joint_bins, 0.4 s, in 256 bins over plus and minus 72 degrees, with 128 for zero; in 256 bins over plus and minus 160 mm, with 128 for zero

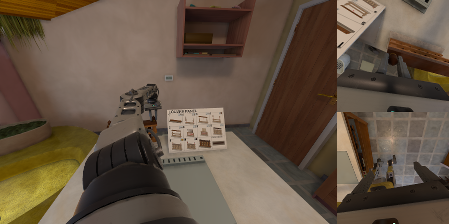R joints 122 58 -87 120 -59 106 -113, 321 -220 411, 0 0 -100, 0 -100 0, 110. L joints 19 90 -22 29 -88 88 -152, 196 780 215, 0 0 -100, -100 2 0, 24. Torso joints 481. Base. Head 71 25. Camera 70 87 587, 29 86 -42, 95 -32 0

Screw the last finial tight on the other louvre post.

128 128 128 128 128 128 128 255 126 129 126 129 131 127 129 80 128 128 128 128 128 128
